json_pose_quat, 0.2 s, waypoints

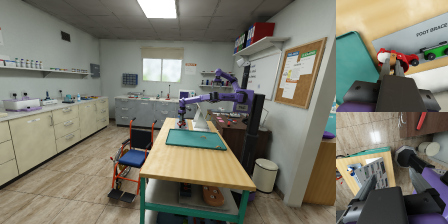R 356 -202 461, 1 0 -100, -94 -35 -1, 94. L 635 352 99, 2 0 -100, -18 -98 0, 15. Base. Camera 164 1808 523, 39 -89 -22, -91 -41 5
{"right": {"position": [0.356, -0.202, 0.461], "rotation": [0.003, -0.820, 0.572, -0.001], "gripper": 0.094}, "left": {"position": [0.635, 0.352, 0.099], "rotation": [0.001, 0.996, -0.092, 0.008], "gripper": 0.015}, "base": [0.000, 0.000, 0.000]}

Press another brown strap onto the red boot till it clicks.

{"right": {"position": [0.360, -0.200, 0.461], "rotation": [0.001, -0.820, 0.572, 0.000]}, "left": {"position": [0.635, 0.352, 0.084], "rotation": [0.002, 0.996, -0.093, 0.004], "gripper": 0.000}}
